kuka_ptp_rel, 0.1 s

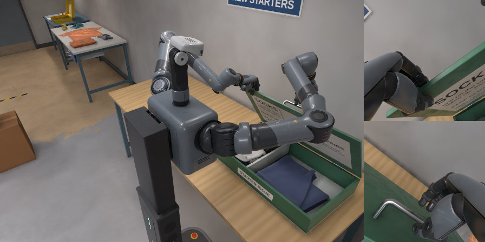R joints 85 56 -62 95 81 -89 56, 626 -124 443, -28 0 -96, 96 1 -28, 31, tips 17 23 123, 26 71 125, 6 72 125, -15 72 120. L joints 122 75 -125 137 28 -60 114, 566 108 421, 41 1 -91, -91 -1 -41, 6, tips 17 -35 123, 24 -57 124, 6 -58 124, -14 -58 121. Torso joints 771. Base. Camera -377 -724 1076, 42 71 -56, 84 -54 -6

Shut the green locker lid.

R: PTP_REL {A1 -0.41, A2 0.23, A3 -0.06, A4 0.59, A5 -0.21, A6 0.25, A7 0.28}
R: GRIP(29.1)
R: SET_ring({ring_x 0.1, ring_y -1.3, ring_z 0.0})
L: GRIP(0.0)
